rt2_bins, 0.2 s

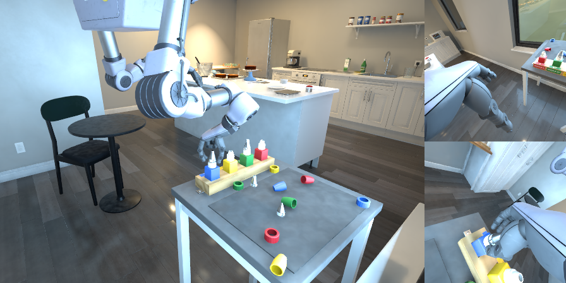R 142 -217 970, 3 3 -100, -31 95 2, 39, tips 15 20 124, 23 74 126, 5 74 126, -11 40 66, -27 38 59. L 460 194 1146, -18 -26 -95, -77 64 -3, 96, tips 15 12 123, 26 -105 124, 5 -106 125, -16 -106 122, -40 -102 103. Base. Camera -470 -720 1347, 72 59 -37, 63 -77 1

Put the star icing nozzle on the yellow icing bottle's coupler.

0 128 128 136 128 128 128 152 128 128 128 128 128 128 128 128 128 128 128 128 128 128 128 128 128 128 128 128 128 0 128 128 128 128 128 128 128 128 128 128 128 128 128 128 128 128 128 128
